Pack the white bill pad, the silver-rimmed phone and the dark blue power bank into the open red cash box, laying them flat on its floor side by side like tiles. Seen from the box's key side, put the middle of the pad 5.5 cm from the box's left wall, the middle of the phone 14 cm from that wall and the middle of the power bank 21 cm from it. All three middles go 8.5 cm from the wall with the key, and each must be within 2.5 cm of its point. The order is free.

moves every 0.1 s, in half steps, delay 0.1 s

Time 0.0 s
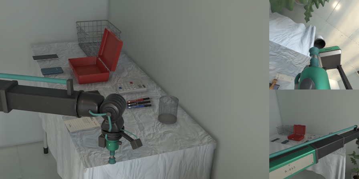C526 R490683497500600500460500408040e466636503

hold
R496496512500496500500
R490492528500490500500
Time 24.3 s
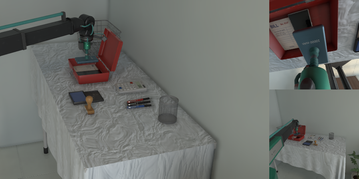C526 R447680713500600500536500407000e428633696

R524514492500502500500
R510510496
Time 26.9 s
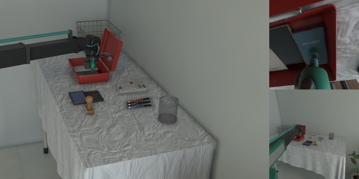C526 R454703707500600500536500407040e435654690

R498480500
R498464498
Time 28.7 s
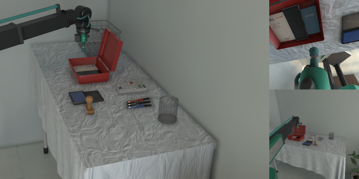C526 R443667703500600500536500407040e425621686

hold
hold
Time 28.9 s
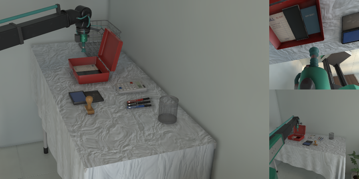C526 R443667703500600500536500407040e425621686

hold
hold
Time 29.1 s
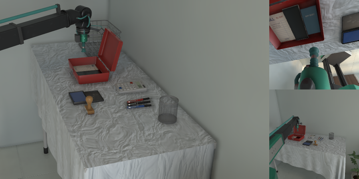C526 R443667703500600500536500407040e425621686

hold
hold
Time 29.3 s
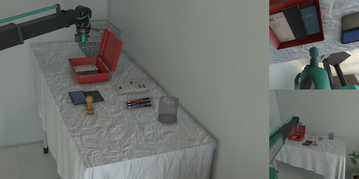C526 R443667703500600500536500407040e425621686

hold
hold
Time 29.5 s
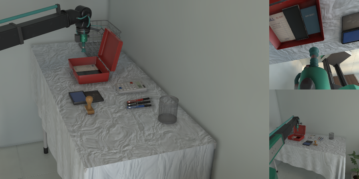C526 R443667703500600500536500407040e425621686

hold
hold
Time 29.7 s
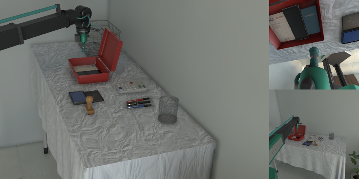C526 R443667703500600500536500407040e425621686

done
